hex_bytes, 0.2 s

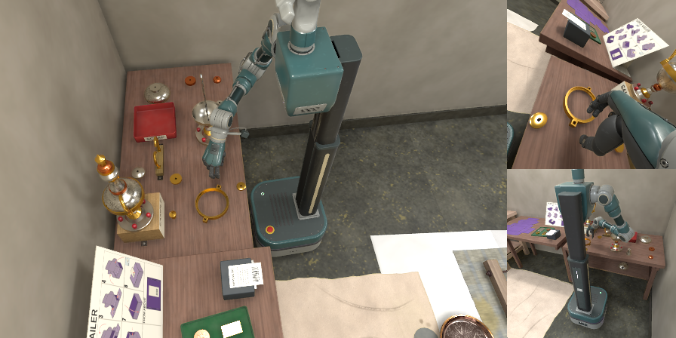R -141 1326 801, -1 100 -1, -32 -1 -95, 44, tips 15 18 124, 24 76 125, 6 77 125, -10 40 66, -21 39 60. Base. Camera 2165, 0 86 52, 100 0 0

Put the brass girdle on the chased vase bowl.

8079009AA8238047D1810800800800800800800800800800800800800800800800800800800
